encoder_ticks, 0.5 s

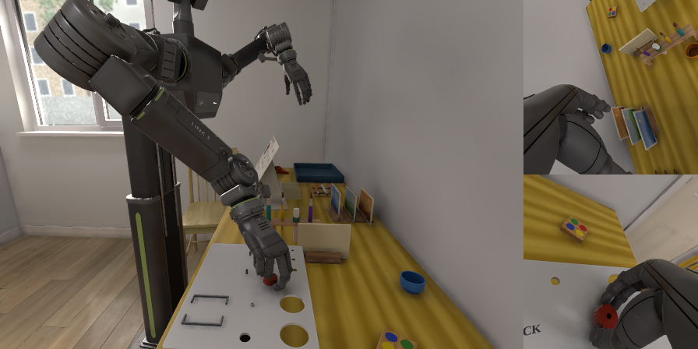R joints 77 77 -125 109 17 -51 113, 409 -438 102, -1 0 -100, 79 -61 -1, 29, tips 13 18 104, 20 60 106, 5 60 106, -8 34 55, -18 33 47. L joints 132 37 -112 128 -84 69 -155, 402 101 440, 6 47 -88, -56 74 36, 81, tips 13 10 103, 18 -89 104, 3 -90 105, -11 -90 102, -24 -88 86. Torso joints 847. Base. Camera 472 -848 406, -19 95 -25, 98 19 0
2920,2926,624,3284,2247,1468,3335,29,13,18,104,20,60,106,5,60,106,-8,34,55,-18,33,47,3547,2474,776,3503,1092,2833,285,81,13,10,103,18,-89,104,3,-90,105,-11,-90,102,-24,-88,86,847,0,0,2048

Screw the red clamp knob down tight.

2951,2999,589,3211,2216,1864,2932,6,13,26,104,20,52,106,5,52,105,-8,33,55,-18,33,50,3548,2474,776,3504,1092,2833,285,81,13,10,103,18,-89,104,3,-90,105,-11,-90,102,-24,-88,86,847,0,0,2048
